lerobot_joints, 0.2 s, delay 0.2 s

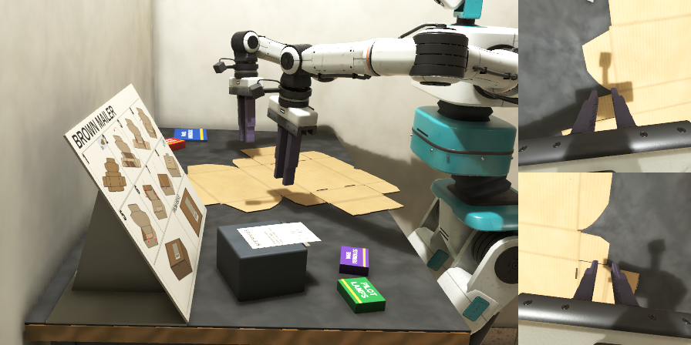R joints 77 21 -61 62 75 -104 12, 576 -155 913, -5 11 -99, 41 -90 -12, 28. L joints 103 42 -105 95 -79 76 -104, 502 186 913, 5 -11 -99, 42 -90 12, 28. Torso joints 331. Camera 623 1323 1282, -6 -95 -30, -100 4 4
{"right_j1.pos": 77.2, "right_j2.pos": 21.3, "right_j3.pos": -61.2, "right_j4.pos": 62.5, "right_j5.pos": 74.7, "right_j6.pos": -103.5, "right_j7.pos": 12.3, "right_grip.pos": 22, "left_j1.pos": 103.0, "left_j2.pos": 42.0, "left_j3.pos": -105.3, "left_j4.pos": 95.3, "left_j5.pos": -79.3, "left_j6.pos": 76.1, "left_j7.pos": -104.0, "left_grip.pos": 22, "t1.pos": 331.1}

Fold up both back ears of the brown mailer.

{"right_j1.pos": 74.9, "right_j2.pos": 20.6, "right_j3.pos": -61.9, "right_j4.pos": 61.4, "right_j5.pos": 73.3, "right_j6.pos": -101.0, "right_j7.pos": 11.0, "right_grip.pos": 22, "left_j1.pos": 100.2, "left_j2.pos": 42.6, "left_j3.pos": -106.3, "left_j4.pos": 95.8, "left_j5.pos": -81.7, "left_j6.pos": 73.1, "left_j7.pos": -103.7, "left_grip.pos": 22, "t1.pos": 331.0}
